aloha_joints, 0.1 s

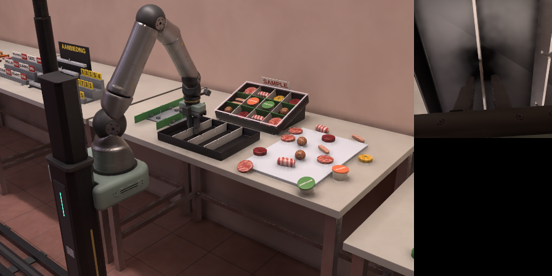R joints 24 23 28 124 -18 37 15, 449 4 23, 0 0 -100, 5 -100 0, 24. Torso joints 486. Base. Camera -832 -1302 762, 66 64 -39, 68 -73 -3
[0.416, 0.402, 0.493, 2.165, -0.318, 0.642, 0.255, 0.22, 0.486, 0.000, 0.000, 0.000]

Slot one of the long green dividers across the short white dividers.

[0.428, 0.380, 0.505, 2.159, -0.298, 0.667, 0.238, 0.22, 0.487, 0.000, 0.000, 0.000]
